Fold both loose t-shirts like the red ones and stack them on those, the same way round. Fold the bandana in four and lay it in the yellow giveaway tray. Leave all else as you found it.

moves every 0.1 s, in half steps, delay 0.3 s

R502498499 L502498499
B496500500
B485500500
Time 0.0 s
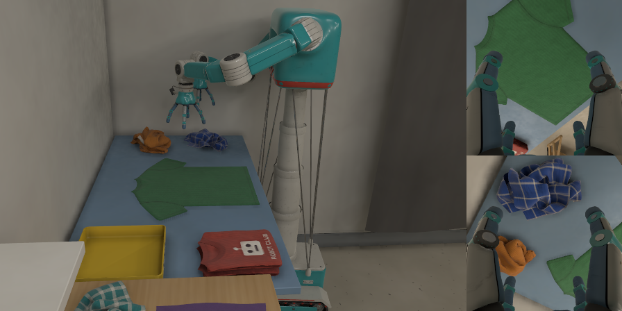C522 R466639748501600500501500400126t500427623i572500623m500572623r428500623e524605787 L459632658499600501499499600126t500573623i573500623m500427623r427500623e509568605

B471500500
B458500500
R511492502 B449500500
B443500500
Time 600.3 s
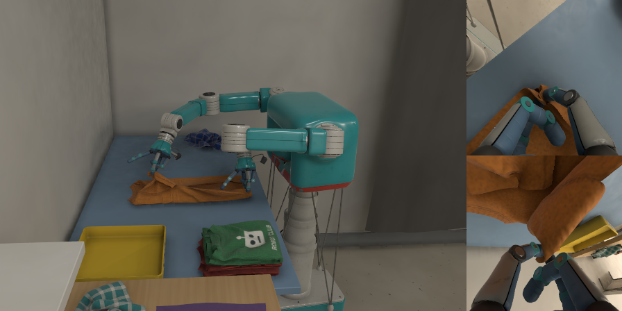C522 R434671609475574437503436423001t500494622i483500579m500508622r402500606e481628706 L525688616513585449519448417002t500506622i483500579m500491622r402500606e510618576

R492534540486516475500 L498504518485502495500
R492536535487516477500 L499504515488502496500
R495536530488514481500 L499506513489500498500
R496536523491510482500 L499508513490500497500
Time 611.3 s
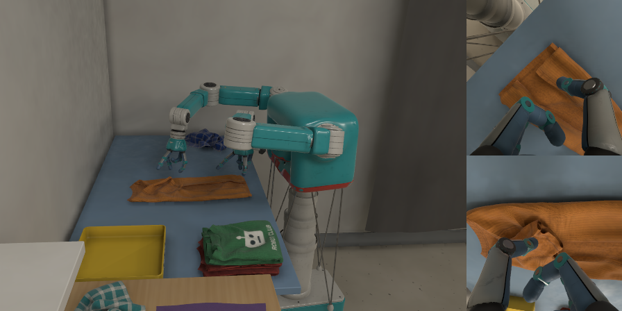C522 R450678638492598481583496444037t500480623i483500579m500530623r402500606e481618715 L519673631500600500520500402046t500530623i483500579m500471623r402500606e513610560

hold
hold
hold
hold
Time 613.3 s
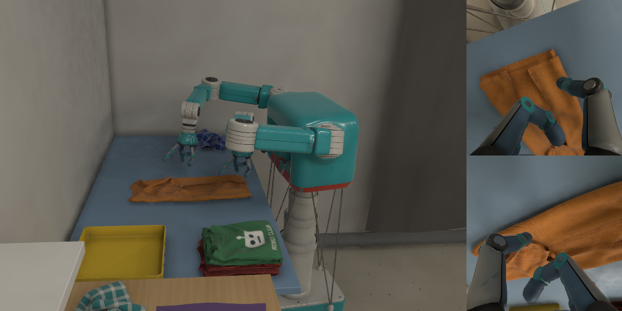C522 R463673647493599487550492414047t500470623i483500579m500530623r402500606e482614724 L518673625500600500559500420046t500530623i483500579m500471623r402500606e515609554

R536494516502534495500e504486509 L501498491498466501500
R538494515502534493500e503492507 L500498494500466500500
R539496511502534495500e502492506 L500498494500466500500
R540496508502536495500 L502496493500466500500
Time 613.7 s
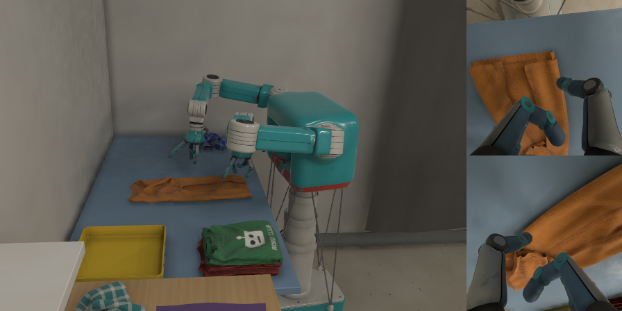C522 R470672651494599490527492404047t500470623i483500579m500530623r402500606e483611727 L518673623500600500577500436046t500530623i483500579m500471623r402500606e516608552

R542496507502536495500 L502496495500466500500
R543500507500536496500 L502498499500464500500
R543502505500536496500 L502500499500464500500
R541504506502538495500 L502502499500466500500
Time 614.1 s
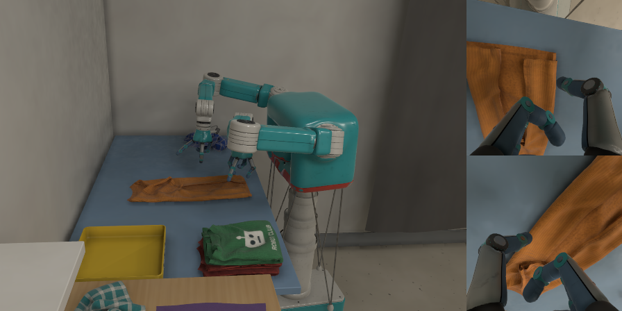C522 R478672653496600493500493400047t500470623i483500579m500530623r402500606e483609728 L518673621500600500591500458046t500530623i483500579m500471623r402500606e516608550

R543504505503536497500 L502504499498466501500
R543506505503536497500 L502506499498466501500e499498503
R541508506501534497500 L502508499500468500500
R540510504501534497500 L502508499501468502500
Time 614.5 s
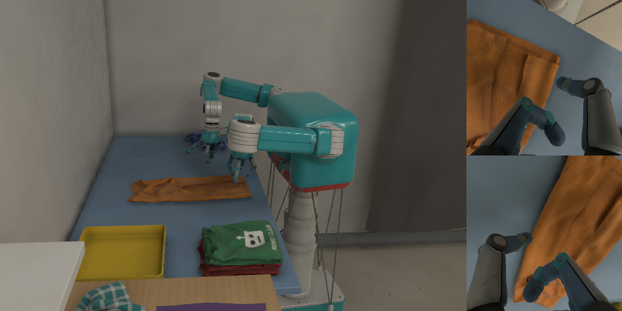C522 R487673654497600495473495404047t500470623i483500579m500530623r402500606e483609727 L518674621501600500599499483046t500530623i483500579m500471623r402500606e516608550

R539510502501532497500 L503510501501468502500
R537510503501532497500 L503510501500470500500
R536512503501530497500 L502512499500472500500
R536514503503530497500 L502512499500472500500
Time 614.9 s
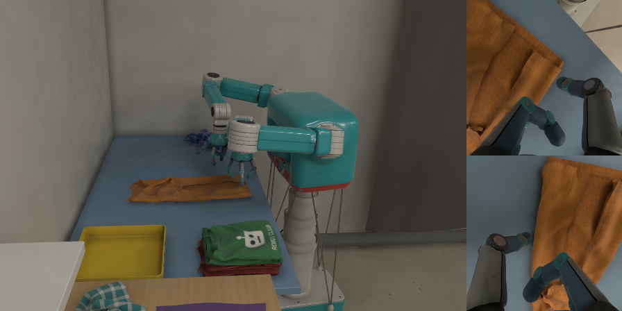C522 R496676654498600497450496414047t500470623i483500579m500530623r402500606e483610726 L518676621500600500600500508046t500530623i483500579m500471623r402500606e516609550

R535514501501528497500 L504512500500474500500
R533512502501526497500e499502486 L503510501500476500500
R530512501501524497500 L503510501500478500500
R528510500502522499500 L502510499500478500500
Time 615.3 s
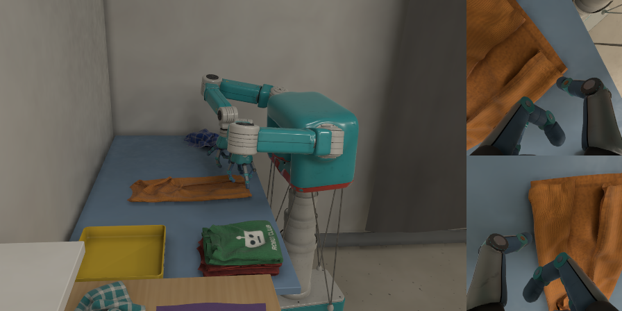C522 R503679655499600499432499427047t500470623i483500579m500530623r402500606e482612723 L518680621500600500596500529046t500530623i483500579m500471623r402500606e516611551

R526512501502520499500 L502510499500480500500
R524510501500518500500 L503508501500482500500
R523508499499516498500 L503506501498484501500
R519506499499514498500 L503504501498486501500
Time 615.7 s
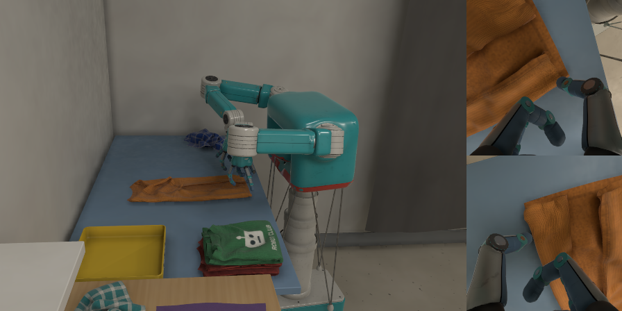C522 R509682655500600500420500440047t500470623i483500579m500530623r402500606e481613720 L518682621501600500590499544046t500530623i483500579m500471623r402500606e516613551

R511504500500508500500 L502502499
hold
R503498501
hold
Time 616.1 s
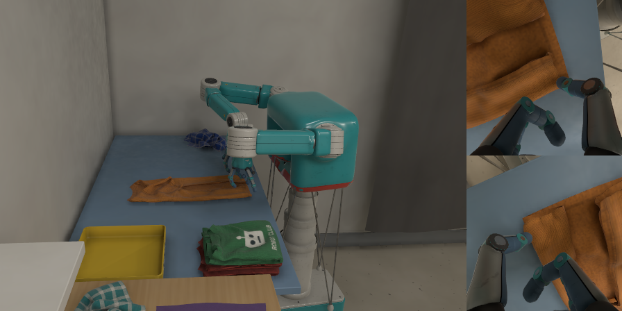C522 R513684655501600500415501448047t500470623i483500579m500530623r402500606e481614718 L519684621500600499585500553046t500530623i483500579m500471623r402500606e515613551

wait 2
R502504499 L500502500
R502510499502500499500 L500508500
R504516499 L499516498503500501500
R504518499 L497518499e500508496
R504522499 L497520499
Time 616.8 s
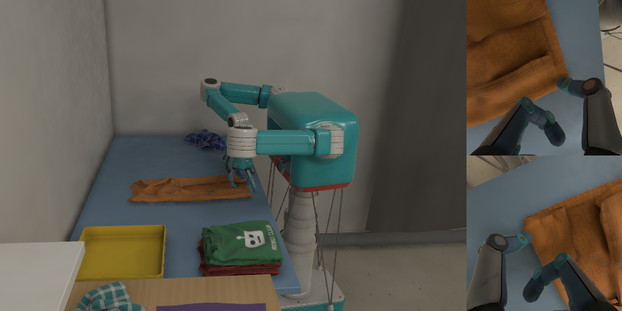C522 R513685655501600500415501448047t500470623i483500579m500530623r402500606e481615717 L518684621500600500585500553046t500530623i483500579m500471623r402500606e515614551

R503524501 L500520500
R501522502 L502520499
R502520499 L502518499
R502516499 L501516502
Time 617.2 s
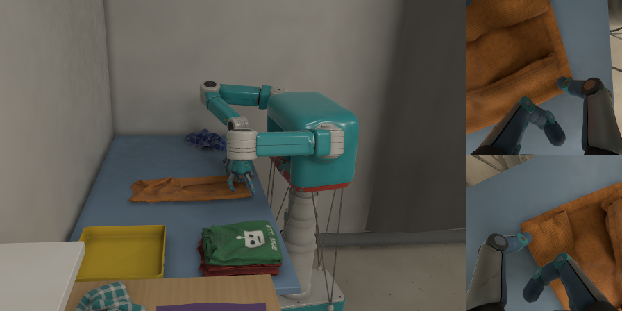C522 R514690655501600501415501448047t500470623i483500579m500530623r402500606e481619716 L518689621500600501585500553046t500530623i483500579m500471623r402500606e515617551

R503512501 L501512502
R501506502
hold
L502500499
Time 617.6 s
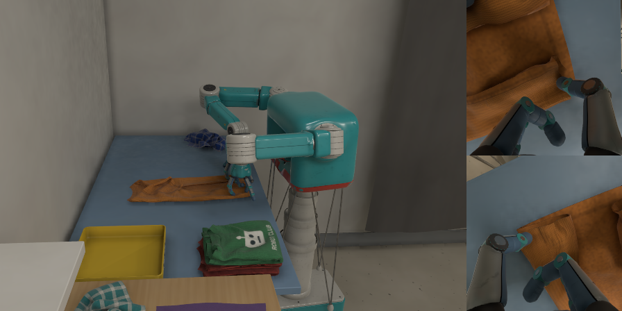C522 R514694655501600501415501448046t500470623i483500579m500530623r402500606e481622716 L518693621500600501585500553046t500530623i483500579m500471623r402500606e515620551

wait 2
Lt500493500m500509500
Lt500490503m500507502
Lt500490502m500507501
Lt500488500m500508500
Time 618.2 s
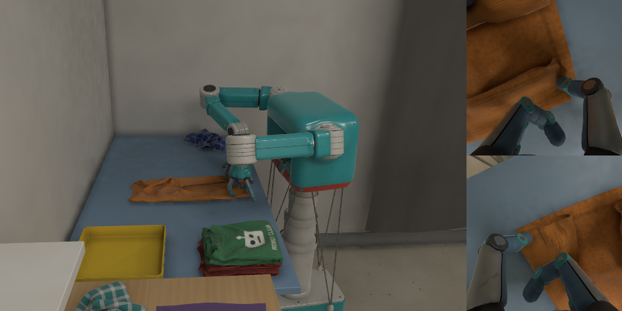C522 R513695655500600501415501448046t500470623i483500579m500529622r402500606e481622716 L518694621500600501585500553045t500530623i483500579m500471623r402500606e515620551

Lt500484497m500509499
Lt500484496m500510499
Lm500510498
Lm500511497
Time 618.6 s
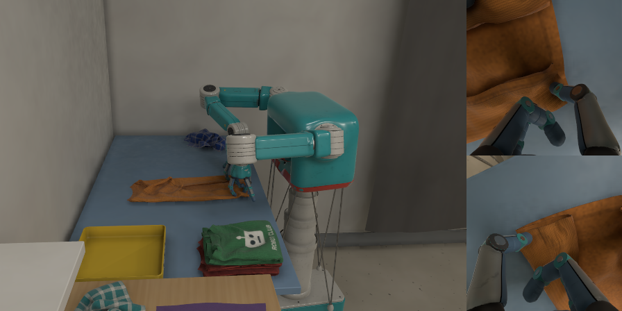C522 R513695655500600501415501448046t500470623i483500579m500529622r402500606e481622716 L518693621500600501585500553024t500516624i483500579m500479624r402500606e515619551

Lm500511496
Lt500495497m500512496
Lt500494496m500512496
Lm500512495
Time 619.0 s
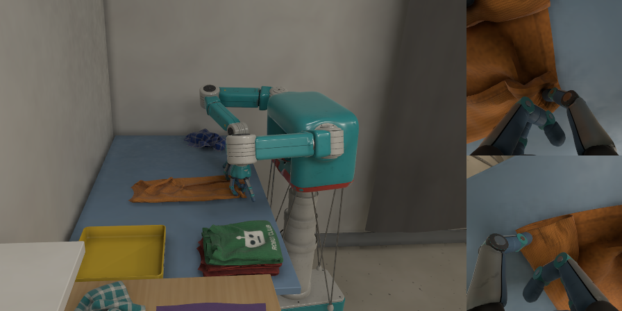C522 R513695655500600501415501448045t500470623i483500579m500529622r402500606e481622716 L518693621500600501585500553006t500506623i483500579m500487623r402500606e515620551

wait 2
Rt500509500m500493502 Lt500493496
Rt500510503
Rt500511502
Rt500514499m500493501
Rt500518495m500493500
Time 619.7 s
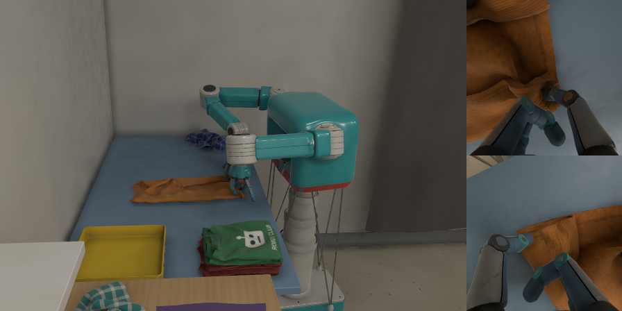C522 R513694655500600500415500448036t500476624i483500579m500525623r402500606e481622716 L518693621500600501585500553005t500507623i483500579m500489624r402500606e515619551

Rt500515495m500492500
Rm500491499
Rm500491499
Rm500490498
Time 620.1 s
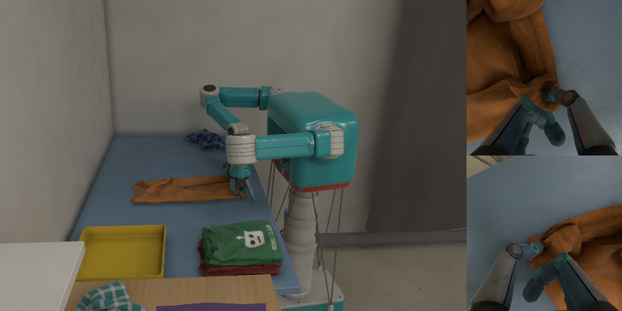C522 R513694655500600500415500448014t500492623i483500579m500520624r402500606e481622716 L518693621500600501585500553004t500507623i483500579m500489624r402500606e515620551

Rm500490497
Rt500504497m500489496
Rm500489496
Rt500505496m500489496
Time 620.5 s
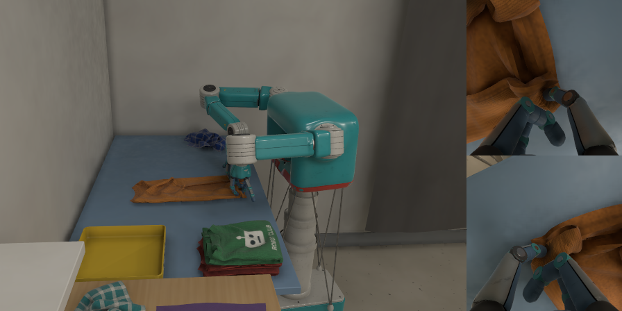C522 R513694655500600500415500448006t500495622i483500579m500514623r402500606e481622716 L518693621500600501585500553004t500507623i483500579m500489624r402500606e515620551

Rt500506496m500489496
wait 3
R501488502 L500486500498500501500
R496472501500500500500m500489495 L497470499
R491460499499500503500 L495458498499500503500
R489454498500500504500 L491452499500500504500
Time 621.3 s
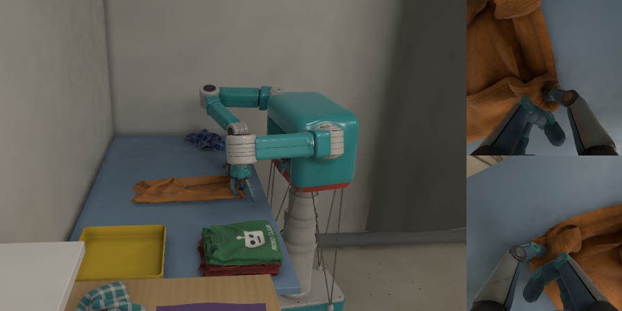C522 R513694655500600501415501448004t500494622i483500579m500511623r402500606e481621716 L518693621500600501585500553004t500507623i483500579m500489624r402500606e515619551

R483452496500500504500 L487450499
R479450495500500504500 L482450498500500504500
R470448495500500504500 L474448495
R464446495500500504500 L467444493500500504500
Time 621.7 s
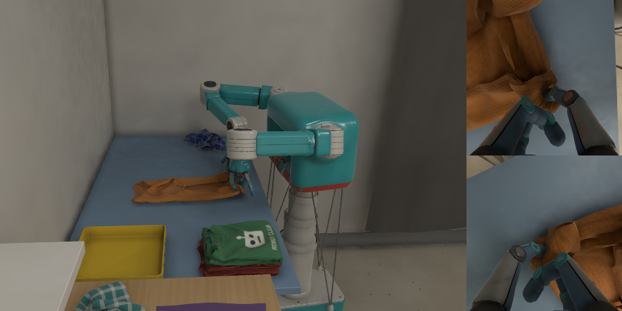C522 R511686654498600500415499448003t500494622i483500579m500511623r402500606e481615718 L516685620498600500585502553004t500506623i483500579m500489624r402500606e516613550

R458444491500500504500 L456444491500500504500
R448444488500500504500e508462510 L446446489500500504500e510464492
R442450488500500504500 L439452487500500504500
R435458487500500504500 L434458485500500504500
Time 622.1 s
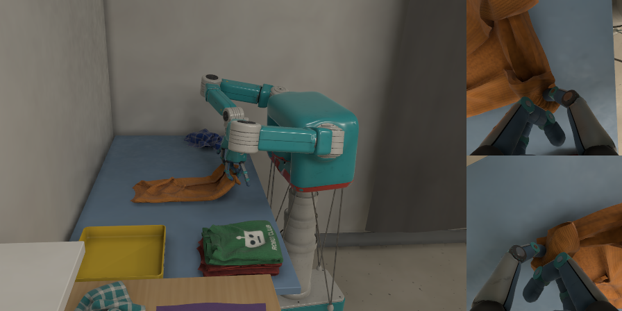C522 R504675653495600500415496448003t500494622i483500579m500511623r402500606e482608720 L509673619494600500585505553004t500506622i483500579m500489624r402500606e518606548

R430470486500500506500 L430472484500500504500t500494496
R428480485500500506500 L427482483498500507500
R423486483498500507500 L423486485498500507500
R418488483 L419488484498500507500
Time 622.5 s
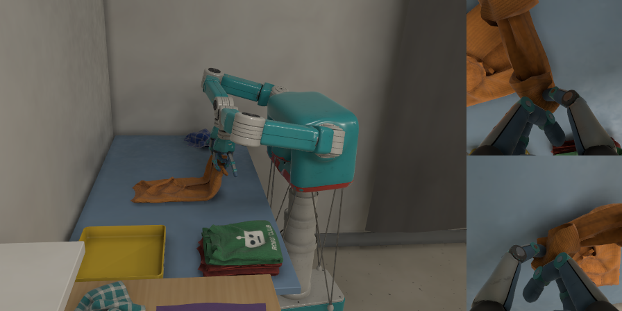C522 R490665650492600500415493448003t500494622i483500579m500511623r402500606e483603721 L495664616492600499585507553004t500506622i483500579m500489624r402500606e519602548

R421492484500500504500 L420492482
R423498483498500507500 L424498480500500504500
R425508484498500507500e497508475 L427508483498500507500
R428518485500500506500 L430518484498500507500
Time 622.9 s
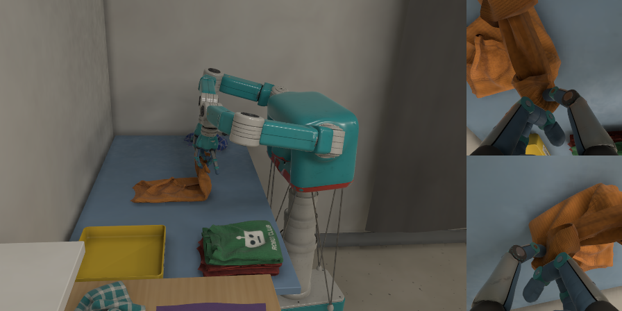C522 R475663647489599499415490448003t500494622i483500579m500511623r402500606e483603720 L480662613488599499584511553004t500506622i483500579m500489624r402500606e518603549

R434528485498500507500 L434530485498500507500e489522521
R438536485 L438536485e488526524
R444538488498500505500e498520484 L444536488500500504500e489528526
R451536489500500506500e499528475 L451536489500500506500
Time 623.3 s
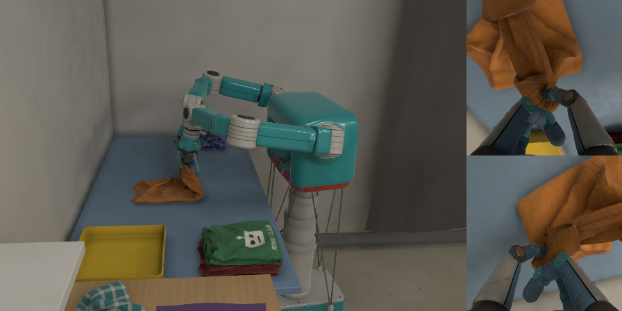C522 R458665644485599499416487448003t500494622i483500579m500511623r402500606e482606714 L463664610485599498584514552004t500506622i483500579m500489624r402500606e516606554

R458536491500500506500e498534477 L458536491
R463538493e498532479 L465538492500500504500e490526525
R467534493499500503500 L467534493e494522524
R474530493500500504500 L474530495500500504500
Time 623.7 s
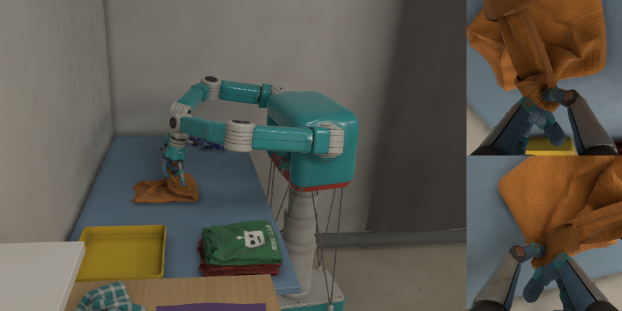C522 R445673641481598498416483448003t500494622i483500579m500511623r402500606e481611709 L450672607481598498583517553004t500506622i483500579m500489624r402500606e513612559

R481534495500500504500 L481534496500500504500
R484528498 L481526496
R491514499 L491514499
R498502501
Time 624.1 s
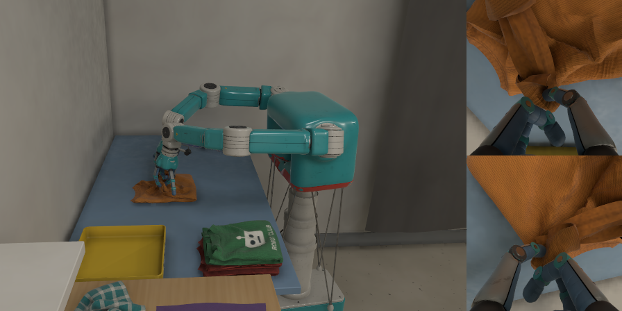C522 R437683639479598498417481448003t500494621i483500579m500511623r402500606e481619703 L442682605479598498583519553004t500506622i483500579m500489624r402500606e512620565

hold
hold
hold
hold
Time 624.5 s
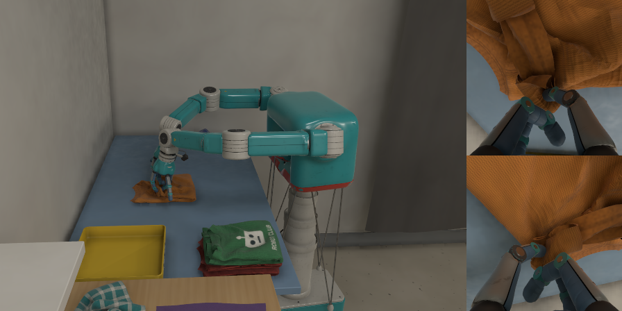C522 R435686639478598498417480448003t500494621i483500579m500511623r402500606e481621702 L440685605478597498583520553004t500506622i483500579m500489624r402500606e511621566

hold
hold
hold
hold
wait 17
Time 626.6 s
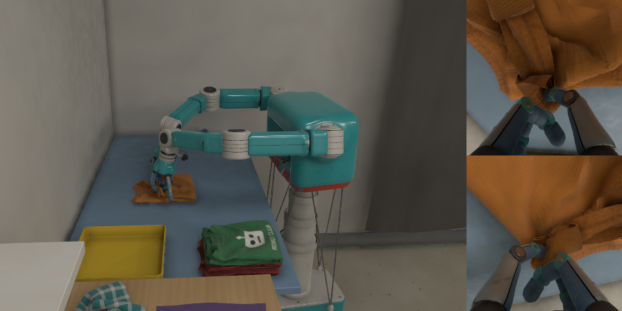C522 R435686639478598498417480448003t500494621i483500579m500511623r402500606e481621702 L440685605478597498583520553004t500506622i483500579m500489624r402500606e511621566

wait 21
R499500496 L495500498
R495504493499500503500 L488502492499502503500
R493504492 L486504491
R493504492499500503500 L486502491499500503500
hold
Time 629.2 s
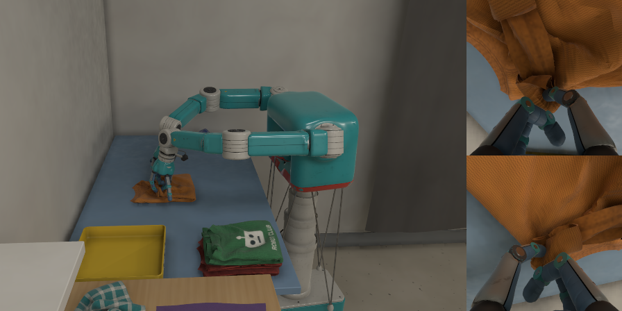C522 R434686638478598498417480448003t500494621i483500579m500511623r402500606e482621702 L439685604478597498583520552004t500506622i483500579m500489624r402500606e511621566

R500498500501500502500
hold
hold
L500498500
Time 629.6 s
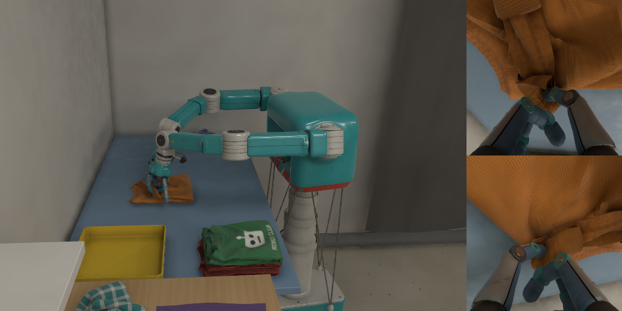C522 R433688637476597497417478448003t500494621i483500579m500511623r402500606e482622700 L437686603476597497583522552004t500506622i483500579m500489624r402500606e511623568

Lt500506500m500495499
Lt500512502m500493500
Lt500512502m500493500
Lt500512500m500493499
Lt500512500m500493499
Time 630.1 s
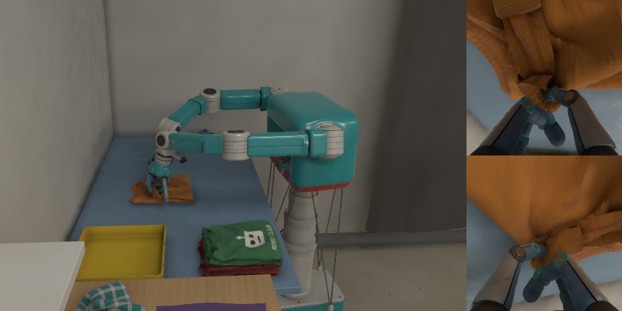C522 R433688637476597497417478448003t500494621i483500579m500511623r402500606e482622700 L437686603476597497583522552008t500509622i483500579m500487623r402500606e511623568

Lt500512499m500492499
Lt500512499m500490501
Lt500509498m500489501
Lt500506499m500489501
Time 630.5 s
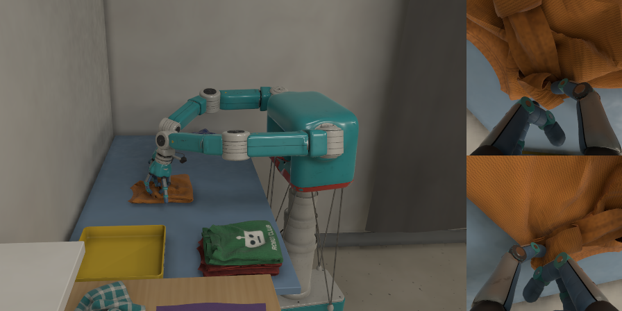C522 R433688637476597497417478448003t500494621i483500579m500511623r402500606e482622700 L437686603476597497583522552029t500523623i483500579m500480622r402500606e511623568

Lt500506501m500489500
Lt500505502m500491500
hold
hold
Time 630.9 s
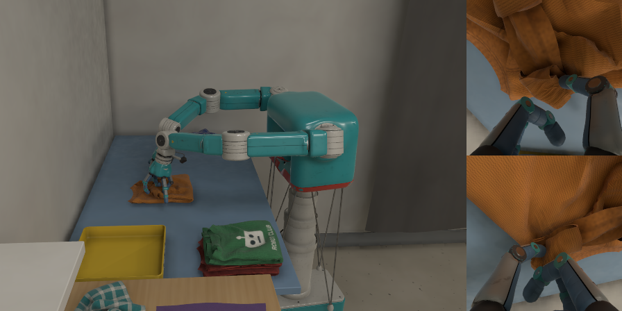C522 R433688637476597497417478448003t500494621i483500579m500511623r402500606e482622700 L437686603476597497583522552054t500535621i483500579m500467623r402500606e511623568

Lt500501500m500499500
Rt500494500m500504499
Rt500488502m500507500
Rt500488502m500507500
Rt500488501m500507500
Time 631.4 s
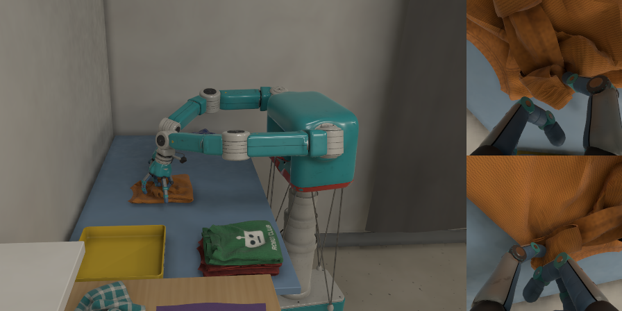C522 R433688637476597497417478448003t500494621i483500579m500511623r402500606e482622700 L437686603476597497583522552065t500539623i483500579m500460623r402500606e511623568

Rt500488500m500507499
Rt500488500m500508500
Rt500488499m500509501
Rt500491498m500510501
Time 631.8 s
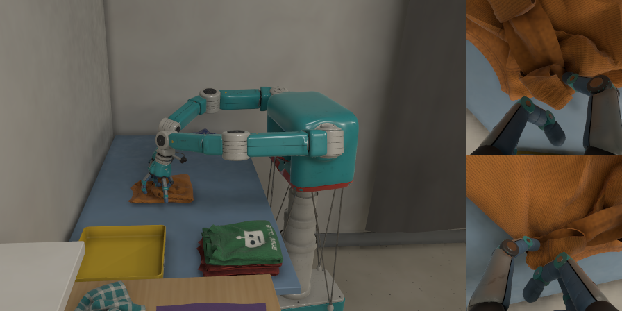C522 R433688637476597497417478448025t500480623i483500579m500518623r402500606e482622700 L437686603476597497583522552066t500539623i483500579m500460623r402500606e511623568

Rt500493499m500510500
Rt500493501m500510500
Rm500510500
hold
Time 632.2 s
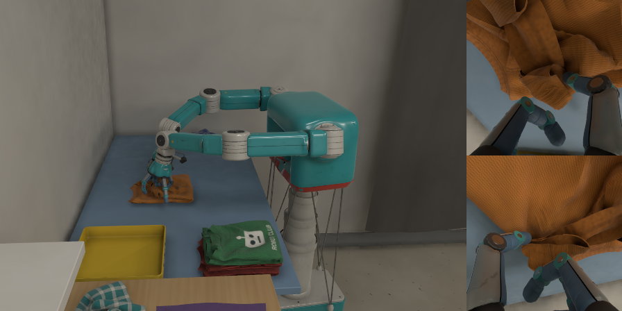C522 R433688637476597497417478448046t500467622i483500579m500527623r402500606e482622700 L437686603476597497583522552066t500539623i483500579m500460623r402500606e511623568

hold
hold
hold
hold
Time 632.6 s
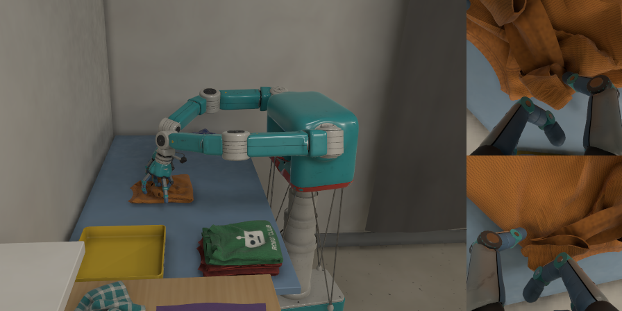C522 R433688637476597497417478448064t500461623i483500579m500538623r402500606e482622700 L437686603476597497583522552066t500539623i483500579m500460623r402500606e511623568

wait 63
R504500499498504501500 L503498501499504503500
R504502499497508503500 L501500504499506503500
R504502499497508503500 L501502504497508503500
R502500499498508505500 L502502506498508505500
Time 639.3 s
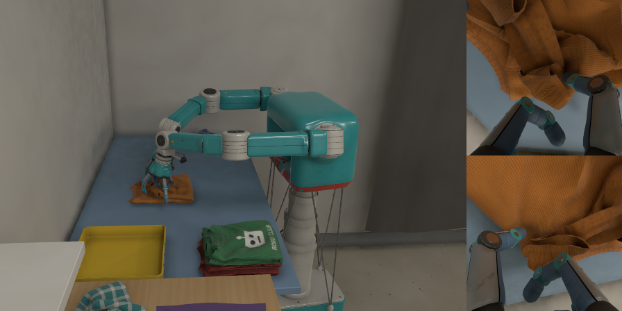C522 R433688637476597497417478448065t500461623i483500579m500540623r402500606e482622700 L437686603476597497583522552066t500539623i483500579m500460623r402500606e511623568

R499498496497506508500 L498498501497506508500
R491496493497504510500 L490496497497504510500
R477494492496504512500 L479494495497504514500
R464492490498504516500 L467492493496504519500
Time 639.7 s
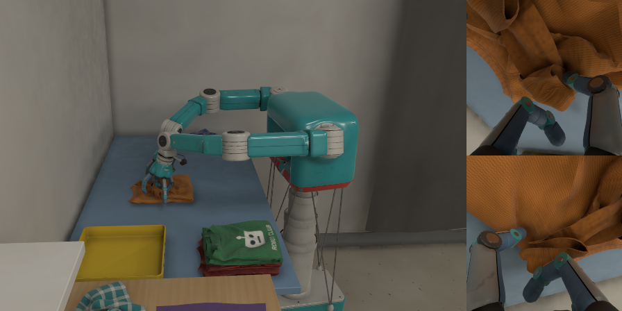C522 R433689637473596497415474454065t500461623i483500579m500540623r402500606e482622701 L437687604473596497585526546065t500539623i483500579m500460623r402500606e511623567

R455492490496502519500 L460490492495502521500
R453492488496502519500 L456492491495502521500
R453494490496502519500 L456492491495502521500
R457496489496502519500 L458494493495504521500
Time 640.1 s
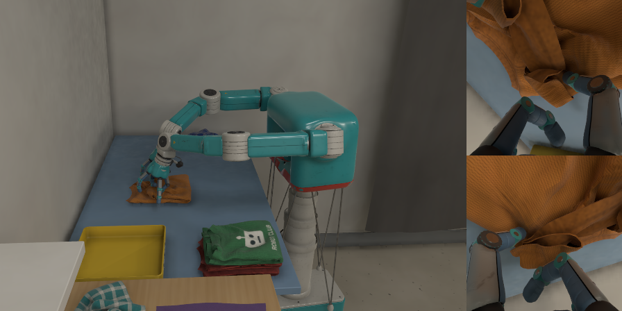C522 R425688634461592495417463457066t500460623i483500579m500540623r402500606e482623698 L429686602460591495582538543066t500540623i483500579m500460623r402500606e511623567

R458496491495504519500 L458496493495504521500
R458496491495504519500e508504476 L459496494495504521500
R463496493496502517500e507506478 L464496495496502517500
R474494493497502514500 L473496496497502514500
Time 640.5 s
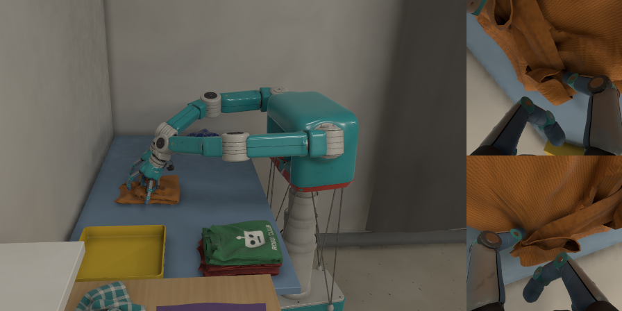C522 R416687632451587494422453459066t500460623i483500579m500540623r402500606e483625694 L421685600448585493577550540066t500540623i483500579m500460623r402500606e511625570

R486494497 L484492498
R495488498 L496486500500500504500
R500478500 L501478502
R501468504 L502470499
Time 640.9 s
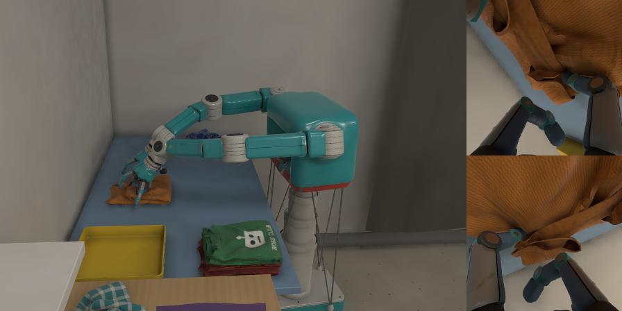C522 R409687631441581493427443462066t500460623i483500579m500540623r402500606e484626690 L413684599438578492571560537066t500540623i483500579m500460623r402500606e511628574

R504462505 L504464500e497474493
R505464502 L506464500
R505466502 L504466500
R505470502 L504472500
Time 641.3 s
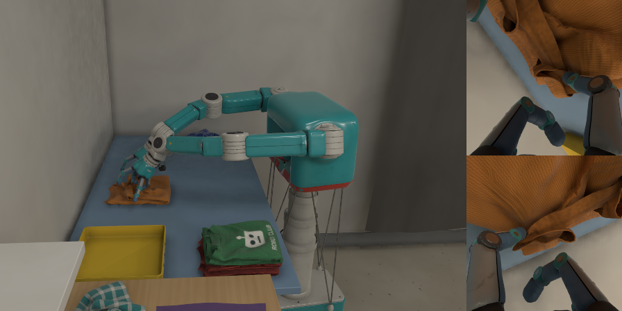C522 R408681631441580493427443462066t500460623i483500579m500540623r402500606e484623691 L413679599438578492570560538066t500540623i483500579m500460623r402500606e511624573

R505482502 L504482500
hold
hold
hold
